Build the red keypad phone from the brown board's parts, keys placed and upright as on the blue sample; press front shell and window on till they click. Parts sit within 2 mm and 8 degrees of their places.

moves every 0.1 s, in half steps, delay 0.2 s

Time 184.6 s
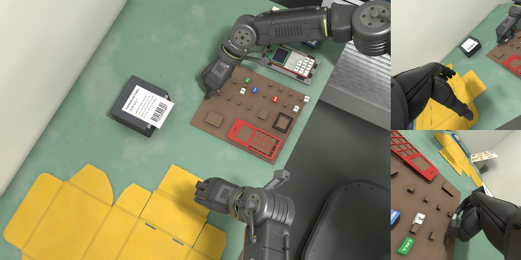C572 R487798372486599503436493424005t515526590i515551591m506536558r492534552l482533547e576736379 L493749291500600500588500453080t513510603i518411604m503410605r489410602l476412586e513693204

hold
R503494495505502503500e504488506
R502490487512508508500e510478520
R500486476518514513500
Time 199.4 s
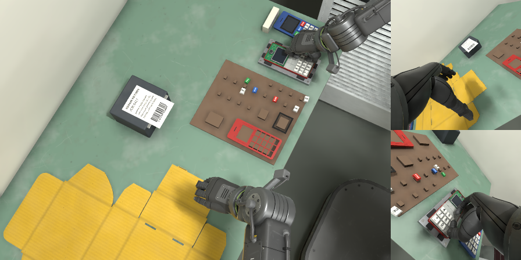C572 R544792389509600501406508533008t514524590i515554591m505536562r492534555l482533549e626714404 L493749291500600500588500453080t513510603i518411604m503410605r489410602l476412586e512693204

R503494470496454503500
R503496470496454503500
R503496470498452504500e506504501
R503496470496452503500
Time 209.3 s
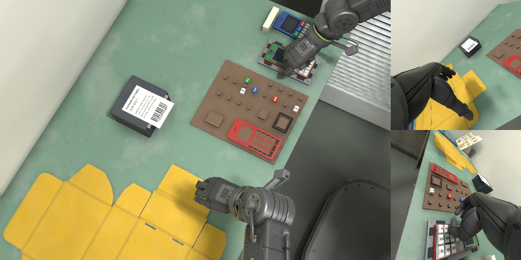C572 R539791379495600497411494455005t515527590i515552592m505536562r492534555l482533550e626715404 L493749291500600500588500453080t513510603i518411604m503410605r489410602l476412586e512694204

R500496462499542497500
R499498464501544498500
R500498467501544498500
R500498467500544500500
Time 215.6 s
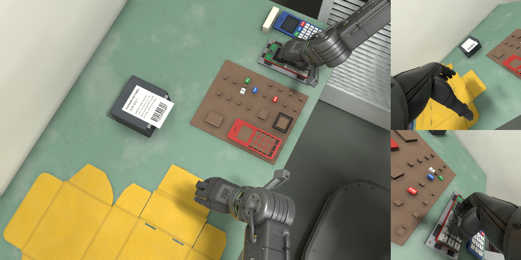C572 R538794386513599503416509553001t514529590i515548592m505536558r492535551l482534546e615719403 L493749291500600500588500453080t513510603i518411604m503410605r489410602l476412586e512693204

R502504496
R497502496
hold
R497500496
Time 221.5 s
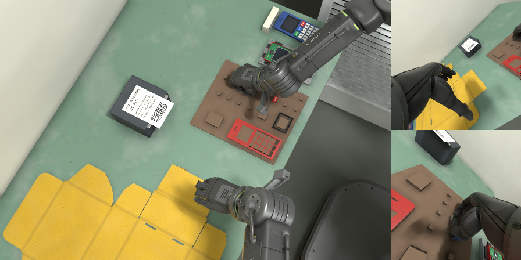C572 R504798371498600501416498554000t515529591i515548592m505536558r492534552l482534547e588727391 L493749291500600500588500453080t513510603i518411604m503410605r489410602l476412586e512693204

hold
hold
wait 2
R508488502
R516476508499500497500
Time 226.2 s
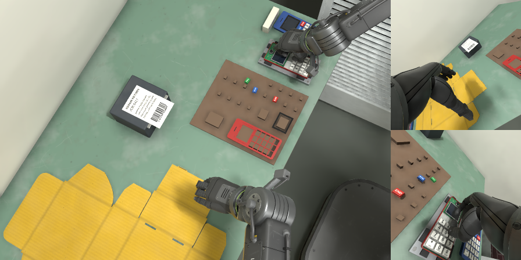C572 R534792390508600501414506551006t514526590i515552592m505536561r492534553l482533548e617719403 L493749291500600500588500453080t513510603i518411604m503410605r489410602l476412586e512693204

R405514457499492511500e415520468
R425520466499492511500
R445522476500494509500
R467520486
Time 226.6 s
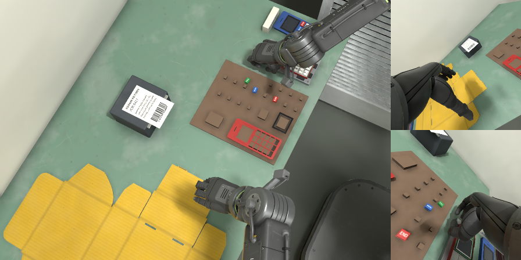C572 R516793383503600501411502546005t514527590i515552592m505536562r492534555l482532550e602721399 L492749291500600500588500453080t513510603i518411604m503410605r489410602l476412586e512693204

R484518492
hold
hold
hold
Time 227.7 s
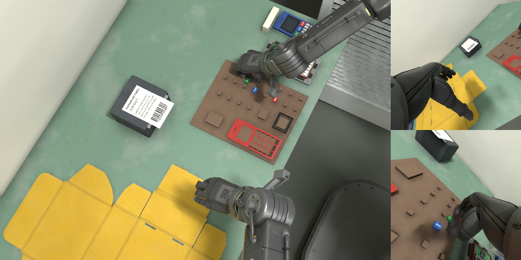C572 R508797379499600501410498544005t514527590i515552592m505536562r492534555l482532550e595725396 L493749291500600500588500453080t513510603i518411604m503410605r489410602l476412586e512693204

R500514496
hold
R503504499
hold
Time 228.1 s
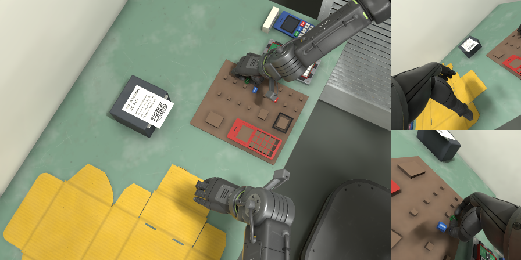C572 R507800378499600501410499544005t514527590i515552592m505536562r492534555l482532550e594726395 L492749291500600500588500453080t513510603i518411604m503410605r489410602l476412586e512693204

hold
hold
Rt500504500i500495500
hold
Ri501495500
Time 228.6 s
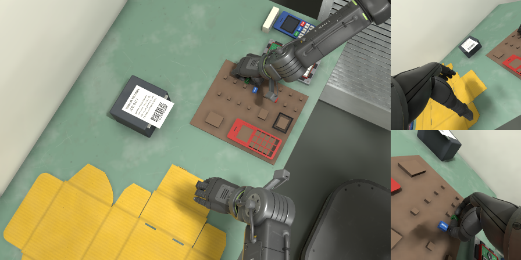C572 R507800378499600501410498544005t514527590i515552592m505536562r492534555l482532550e594727395 L493749291500600500588500453080t513510603i518411604m503410605r489410602l476412586e512693204

Rt501503500i501494499
Rt501500499i501498498
Rt501501498i500498498m500500498r500500498l501501499
R502498501l501501498
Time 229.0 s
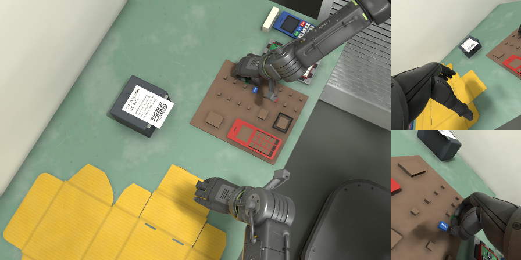C572 R507800378499600501410498544000t514529591i516548593m505536562r492534555l482532550e594727395 L493749291500600500588500453080t513510603i518411604m503410605r489410602l476412586e512693204

R502494501t500503499i500497500m500500497r500500498
R502484501r500500498l500500498
R503476499
R501474498i500497498m500501498r499500498
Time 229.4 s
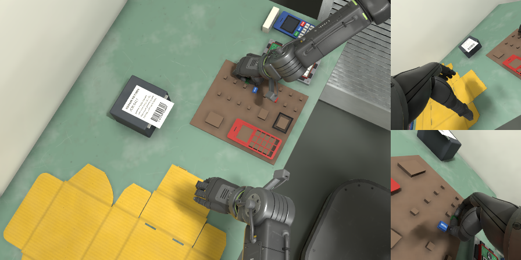C572 R507800378499600501410499544001t515529590i515547592m505536560r492534553l482533548e594727395 L492749291500600500588500453080t513510603i518411604m503410605r489410602l476412586e512694204

hold
hold
R503498499
hold
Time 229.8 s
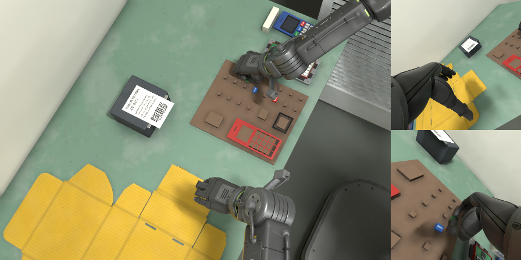C572 R507797378499600501410498544001t514529591i515547592m505537558r491534551l482533547e594725395 L493749291500600500588500453080t513510603i518411604m503410605r489410602l476412586e512693204

hold
hold
R506488501
R512476503499502497500
R529466509498504495500e515472511
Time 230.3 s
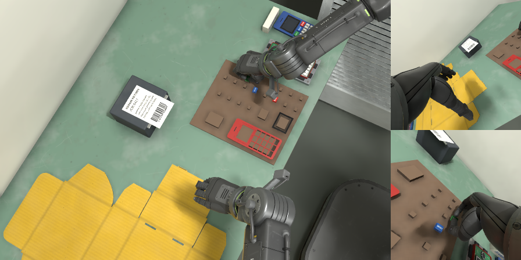C572 R507796378499600501410498544001t514528591i515547592m505537557r491534551l482533547e594725395 L493749291500600500588500453080t513510603i518411604m503410605r489410602l476412586e512693204

R546464515497506492500
R569468522497506492500
R583474526497506492500
R590488530497506492500
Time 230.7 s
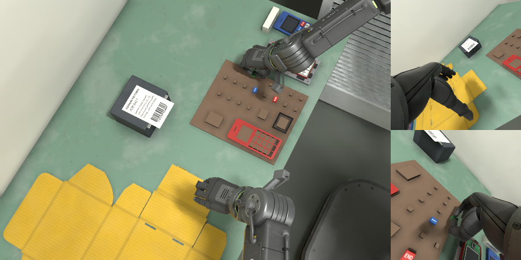C572 R513791380502600500411502546001t514528591i515547592m505537557r491534551l482533547e598721397 L492749291500600500588500453080t513510603i518411604m503410605r489410602l476412586e513694204

R588500529496506489500
R575512525498506490500
R558520519497504492500
R537524511
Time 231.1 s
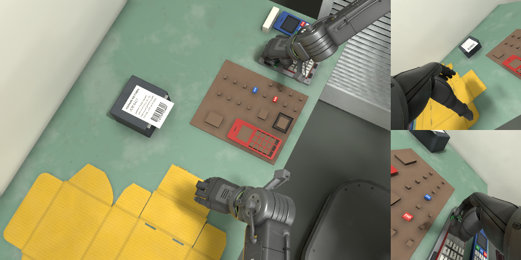C572 R528789385506600498413506549001t514528591i515547592m505537557r491534551l482533547e611719402 L493749291500600500588500453080t513510603i518411604m503410605r489410602l476412586e513694204

R522524504
R513520502
R506516501
R503510499
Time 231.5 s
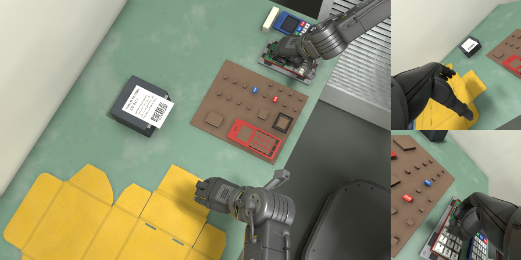C572 R534793387509600497414509551001t514528591i515547592m505537557r491534551l482533547e617720403 L493749291500600500588500453080t513510603i518411604m503410605r489410602l476412586e513694204

R501508498
hold
R499502497
R497500496
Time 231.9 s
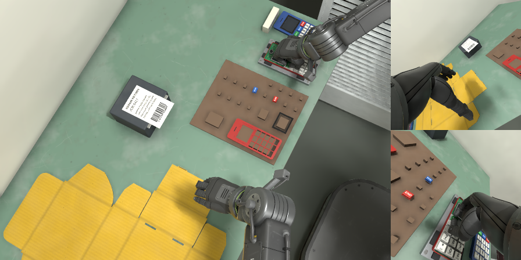C572 R535796387509600497414509551001t514528591i515547592m505537557r491534551l482533547e617721403 L493749291500600500588500453080t513510603i518411604m503410605r489410602l476412586e513694204

hold
R497498496
hold
hold
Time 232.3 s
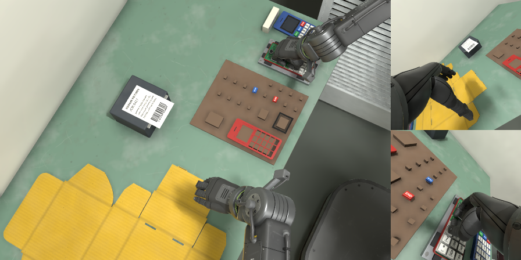C572 R534796387509600497414509551001t514528591i515547592m505537557r491534551l482533547e616721403 L493749291500600500588500453080t513510603i518411604m503410605r489410602l476412586e513694204

hold
Ri500498499
Rt500501500i500499500
Rt500499500i500501500
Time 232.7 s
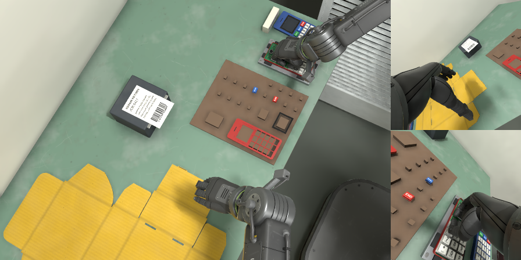C572 R534796387509600497414509551001t514529591i515547592m505537557r491534551l482533547e616721403 L493749291500600500588500453080t513510603i518411604m503410605r489410602l476412586e513694204

R503500499t500498500i500502500
Rt500497500i500503500e492492498
Rt500498500i499504500m500500502r500500502l500500501
Rt500499500
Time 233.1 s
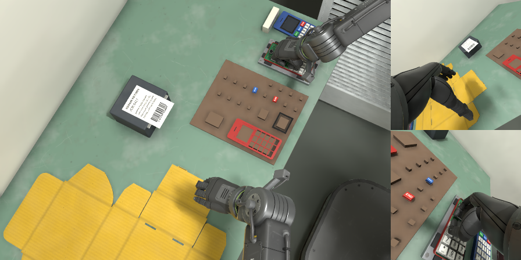C572 R534796387509600497414509551003t514527591i515548592m505537557r491534551l482533547e616721403 L493749291500600500588500453080t513510603i518411604m503410605r489410602l476412586e513694204

hold
R501496498m500500501r500500501l500500501
R501492498t500501500m500500501
R501484498m500500501r500500501
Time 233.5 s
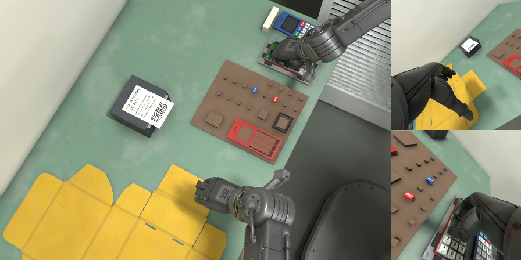C572 R534796387509600497414509551006t514526591i515552592m505537559r491534553l482533548e615720403 L493749291500600500588500453080t513510603i518411604m503410605r489410602l476412586e513694204

R497480496501500503500m500500502r500500501l501500501
R490476489r500500501
R475478477502498505500r500500501
R460480468504496506500m500500501r500500501l500500501
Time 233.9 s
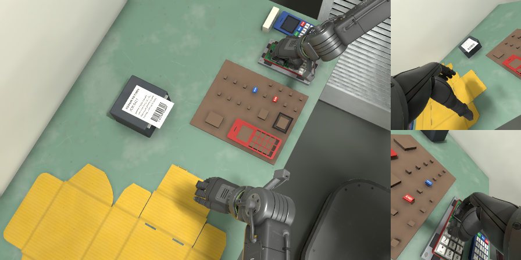C572 R533793386508600497414508551005t514527591i515552592m505537561r491534554l482533549e616720403 L493749291500600500588500453080t513510603i518411604m503410605r489410602l476412586e513694204

R445486458503494508500
R435492451503494508500
R434500448502494510500
R439508451502494510500
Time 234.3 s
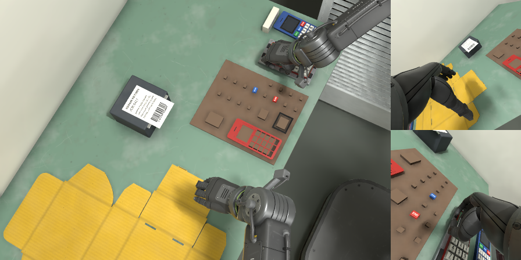C572 R525790381505600499413505548005t514527591i515552592m505537562r491534555l482533550e610719402 L493749291500600500588500453080t513510603i518411604m503410605r489410602l476412586e513694204

R452514462503496508500
R466520473504496506500
R481518484502498505500e474512485
R491516491e485508490
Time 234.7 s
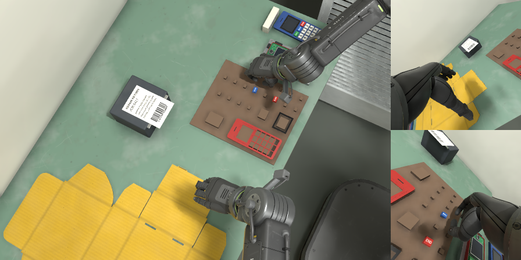C572 R515792373500600500411500546005t514527591i515552592m505537562r491534555l482533550e599722398 L492749291500600500588500453080t513510603i518411604m503410605r489410602l476412586e513694204

R498510495e493500497
Re495504497
hold
R502498501
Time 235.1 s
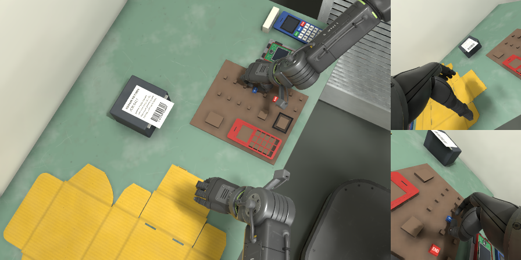C572 R513795371498600501411498545005t514527591i515552592m505537562r491534555l482533550e596724396 L493749291500600500588500453080t513510603i518411604m503410605r489410602l476412586e512693204

hold
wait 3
R500506496
R497512492
R497514492
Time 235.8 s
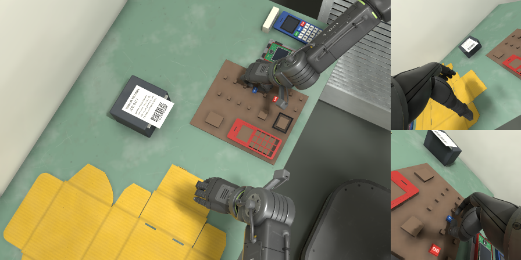C572 R513795371498600501411498545005t514527591i515552592m505537562r491534555l482533550e596724396 L493749291500600500588500453080t513510603i518411604m503410605r489410602l476412586e512693204

R500514496
hold
R503506499
hold
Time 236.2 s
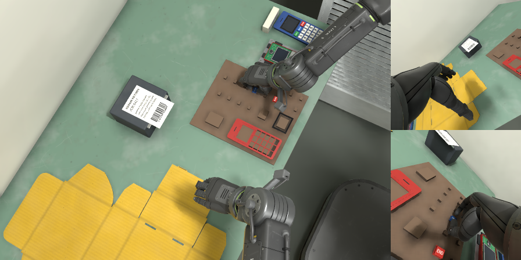C572 R512798371498600501411498545005t514527591i515552592m505537562r491534555l482533550e595726395 L492749291500600500588500453080t513510603i518411604m503410605r489410602l476412586e512693204

hold
hold
Rt501504500i501494500
hold
Rt500504500i501494500
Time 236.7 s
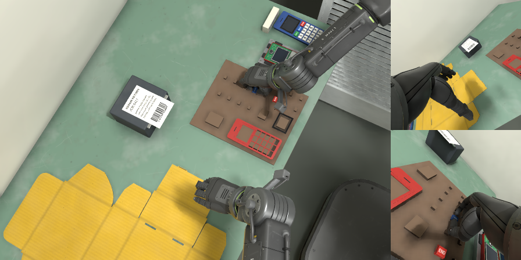C572 R512799370498600501411498545005t514527591i515552592m505537562r491534555l482533550e595726395 L493749291500600500588500453080t513510603i518411604m503410605r489410602l476412586e512693204

Rt500500499i500498498
Rt500501498i500497497m500500499r500500499l501500499
Rm500500497r500500498l501500498
R501496498t500503499
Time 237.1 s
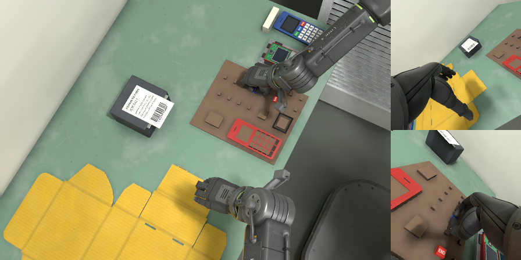C572 R512798370498600501411498545000t515529591i515548593m505537562r491534555l482533550e595726395 L493749291500600500588500453080t513510603i518411604m503410605r489410602l476412586e512693204

R501492498i500497500m500500497r500500498l500500498
R503484499
R503476499
R503476499m500500499r500501498l500501499
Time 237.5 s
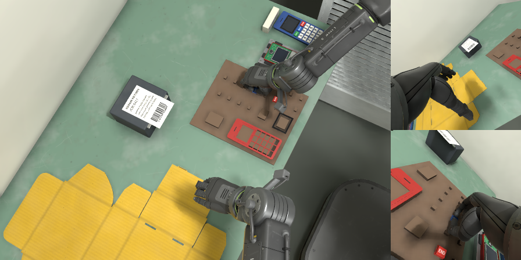C572 R512798370498600501411498545001t514529590i515547592m506537559r491534553l482533548e595726395 L493749291500600500588500453080t513510603i518411604m503410605r489410602l476412586e512693204

R502484501
hold
hold
hold
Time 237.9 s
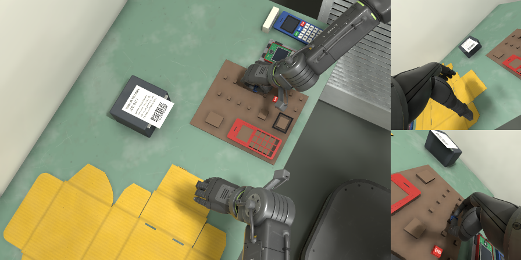C572 R512795370498600501411498545001t514529591i515547593m506537558r491535552l482534547e595724396 L493749291500600500588500453080t513510603i518411604m503410605r489410602l476412586e512693204

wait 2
R507488503499502497500
R515478510
R529472523498504495500
R544472537499504493500e540476519
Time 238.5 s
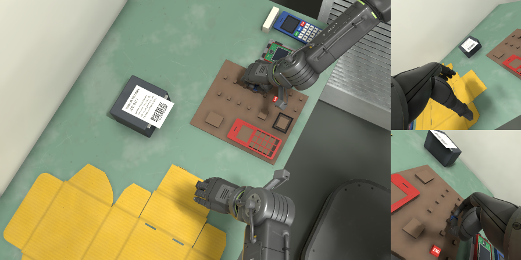C572 R513794371499600500411499546001t514529591i515547593m506537557r492535551l482534546e596724396 L492749291500600500588500453080t513510603i518411604m503410605r489410602l476412586e512693204

R562478552500506491500e557476525
R573482561500506491500e569478526
R577494566498508490500e575486525
R575502565498506490500e573492519
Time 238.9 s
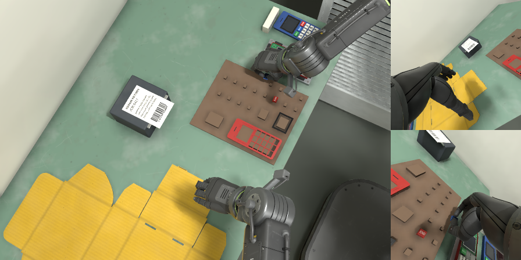C572 R521789378503600500412503548001t514529591i515547593m506537557r492535551l482534546e603720399 L493749291500600500588500453080t513510603i518411604m503410605r489410602l476412586e512693204

R564514553498506490500t501504498e556494513
R550520539499504493500
R531524524
R517522515
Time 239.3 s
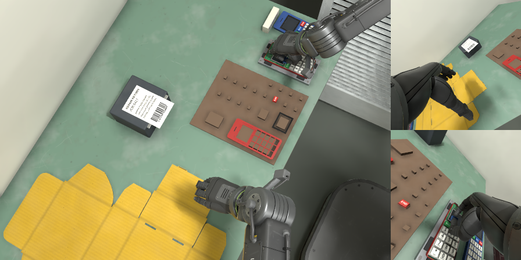C572 R533790388508600498415508551001t514529591i515547593m506537557r492535551l482534546e616718403 L493749291500600500588500453080t513510603i518411604m503410605r489410602l476412586e512693204

R510520507
R505516503
R505512498
hold
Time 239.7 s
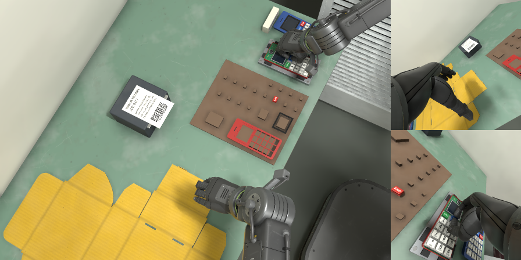C572 R536794391509600498415509552001t514529591i515547593m506537557r492535551l482534546e619719404 L493749291500600500588500453080t513510603i518411604m503410605r489410602l476412586e512694204

R500502496
R497500496
R497500496
R497500496
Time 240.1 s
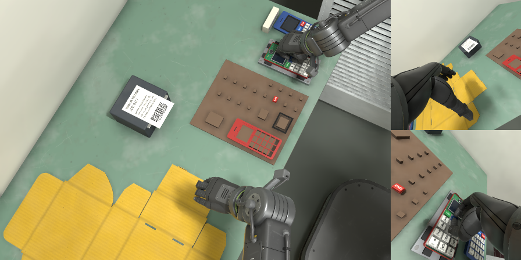C572 R537796391509600498415509552001t514529591i515547593m506537557r492535551l482534546e619720404 L493749291500600500588500453080t513510603i518411604m503410605r489410602l476412586e512694204

hold
hold
Rt501503499
hold
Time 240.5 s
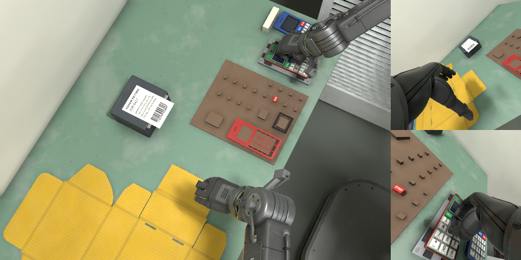C572 R536796391509600498415509552001t514529590i515547593m506537557r492535551l482534546e618720403 L493749291500600500588500453080t513510603i518411604m503410605r489410602l476412586e512694204

hold
Rt500502499i500499499
Rt499500500i500500501
Rt500499500i500501500
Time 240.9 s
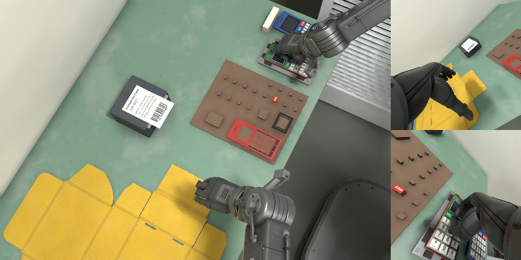C572 R536796391509600498415509552001t514529591i515547593m506537557r492535551l482534546e618720403 L493749291500600500588500453080t513510603i518411604m503410605r489410602l476412586e512694204

Rt500498500i500502500
Rt500496500i499506499m500500501r500500501l500500501
Rt500498500i499505499m500500503r500500502
Rt501500500i500503499m500500504
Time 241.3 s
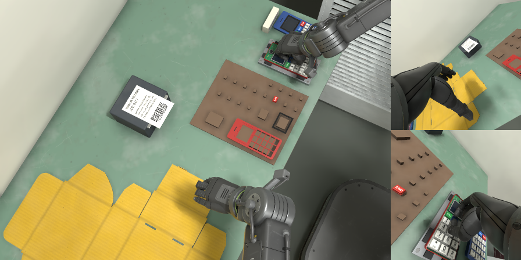C572 R536796391509600498415509552003t514528591i515549593m506537557r492535551l482534546e618720403 L493749291500600500588500453080t513510603i518411604m503410605r489410602l476412586e512694204

Rr500500502l500500501
R501496498t500501500i500499500l500500501
R501488498m500500501r500500502l500500501
R500482496
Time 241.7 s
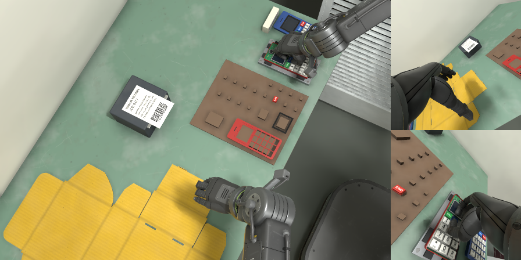C572 R536796391509600498415509552006t515527591i515553592m506537561r492535553l481534548e618720403 L493749291500600500588500453080t513510603i518411604m503410605r489410602l476412586e512694204

R498478490501500503500
R492476474500498504500r500499501l501500501
R486478456501498507500
R477482436501498507500
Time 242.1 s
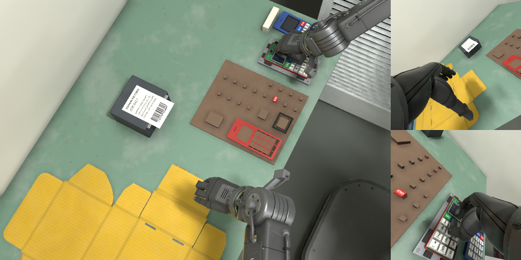C572 R536793390509600499415508552005t514527591i515552592m506537562r492535555l481534548e618720403 L493749291500600500588500453080t513510603i518411604m503410605r489410602l476412586e512694204

R473488418503496508500l500499500
R471496413502496510500e444506487
R472504416502496510500l500499500
R477512427500498509500l500500501
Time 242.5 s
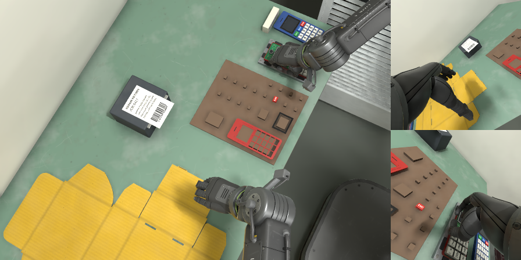C572 R531790378504600500414504551005t514527591i515552592m506537562r492534555l482534549e613720403 L493749291500600500588500453080t513510603i518411604m503410605r489410602l476412586e512694204

R483520443501498507500
R489520464
R494520480
R498514490
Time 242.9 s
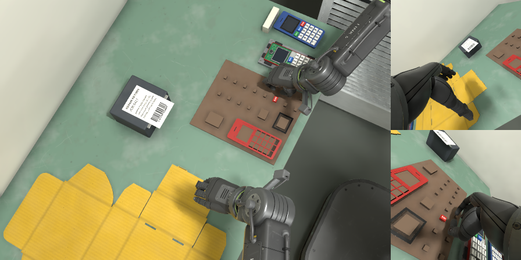C572 R527792367500600501413499549005t514527591i515552592m506537562r492534555l482533550e604723400 L493749291500600500588500453080t513510603i518411604m503410605r489410602l476412586e512693204

hold
hold
hold
R500506496
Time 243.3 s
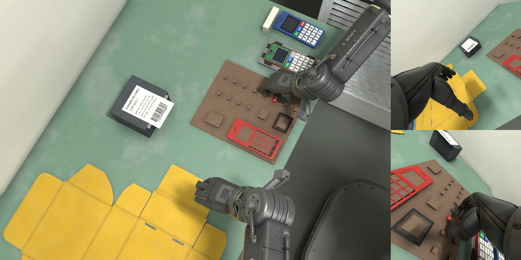C572 R526795364499600501413498549005t514527591i515552592m506537562r492534555l482533550e602725399 L493749291500600500588500453080t513510603i518411604m503410605r489410602l476412586e512693204

R497512492
R497516492
R499514497
hold
R502504501
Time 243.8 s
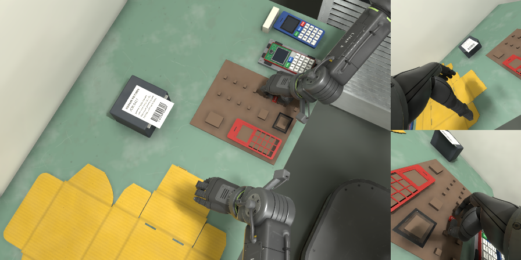C572 R525797363499600501413498549005t514527591i515552592m506537562r492534555l482533550e601726398 L493749291500600500588500453080t513510603i518411604m503410605r489410602l476412586e512693204

hold
hold
hold
Rt500504500i501495500
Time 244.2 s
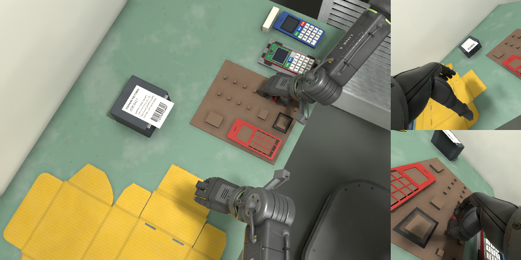C572 R525798363499600501413499549005t514527591i515552592m506537562r492534555l482533550e601727398 L493749291500600500588500453080t513510603i518411604m503410605r489410602l476412586e512693204

hold
Rt500504500i500495500
Rt500499500i500498500
R503500499t501501498i501497498r500500499l501500499
Ri501497498m500500498r500500498l501500498
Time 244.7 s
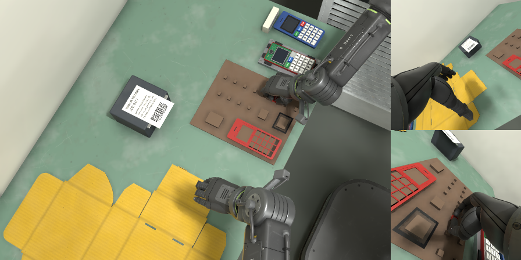C572 R525798363499600501413498549000t514530591i515548593m506537562r492534555l482533550e600727398 L493749291500600500588500453080t513510603i518411604m503410605r489410602l476412586e512693204

R503498499t501503498m500500497r500500497
R503494499l500500498
R502486501m500500498r500500498l500500498
R502476501m500500498r500501498
R503474499
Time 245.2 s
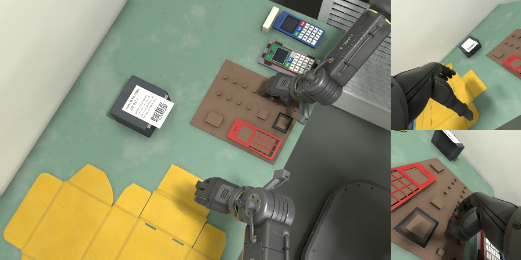C572 R525798363499600501413498549001t515529590i516547592m506537559r492534553l482533548e601727398 L493749291500600500588500453080t513510603i518411604m503410605r489410602l476412586e512693204

hold
hold
R500498500
hold
